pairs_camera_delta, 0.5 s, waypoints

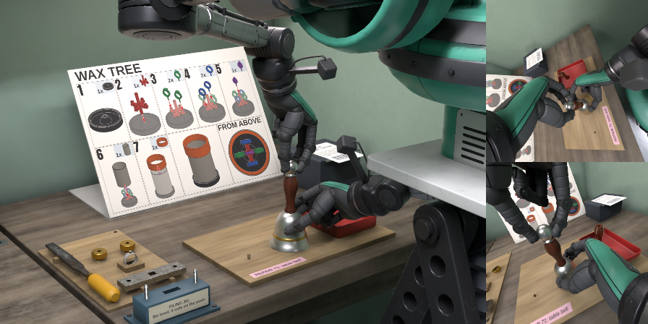R 85 105 1404, -79 57 23, 4 -33 94, 42, tips 16 18 124, 24 73 125, 7 76 125, -10 43 56, -22 42 51. L 82 5 1370, -16 98 13, -57 1 -82, 16, tips 15 -31 124, 24 -62 125, 6 -62 125, -10 -43 56, -22 -42 51. Base. Camera 602, 0 -95 -32

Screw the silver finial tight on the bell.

R: position x=+1 y=+6 z=+2 rotation rx=-0.4 ry=+0.1 rz=-0.5 grip=-15 thumb thumb_x=-1 thumb_y=+30 thumb_z=-8 index index_x=-2 index_y=-14 index_z=-3 middle middle_x=-1 middle_y=-16 middle_z=-4 ring ring_x=+0 ring_y=+0 ring_z=+0 little little_x=+1 little_y=-1 little_z=+0 | L: position x=-1 y=+2 z=+0 rotation rx=-1.0 ry=+62.1 rz=+20.7 grip=-15 thumb thumb_x=+1 thumb_y=-22 thumb_z=-8 index index_x=-2 index_y=+10 index_z=-4 middle middle_x=+0 middle_y=+12 middle_z=-5 ring ring_x=+0 ring_y=+0 ring_z=+0 little little_x=+1 little_y=+1 little_z=+0 | base forward=+0 left=+0 turn_left=+0.0
